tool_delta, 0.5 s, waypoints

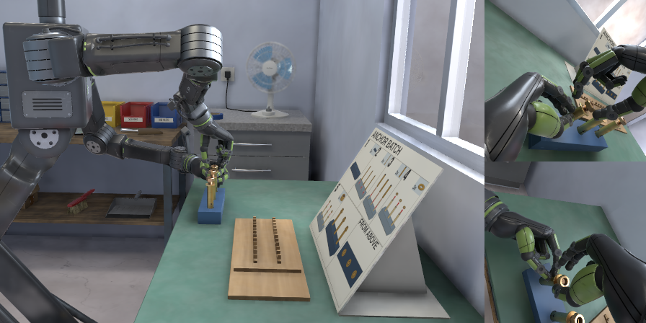R -75 322 1346, -1 100 -1, 73 2 68, 30, tips 15 24 124, 23 69 125, 6 69 125, -10 40 66, -21 39 60. L -75 364 1358, 10 15 -98, -99 0 -10, 0, tips 16 -40 123, 23 -53 124, 7 -56 125, -10 -42 61, -22 -40 55. Base. Camera 441, 0 23 97, 100 -2 0

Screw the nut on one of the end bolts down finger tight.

R491491500500500500494t500501500i500494500m500493500r500500500l500500500 L501501503500500500500t499499500i500501499m500503499r500500500l500500500 B500500500
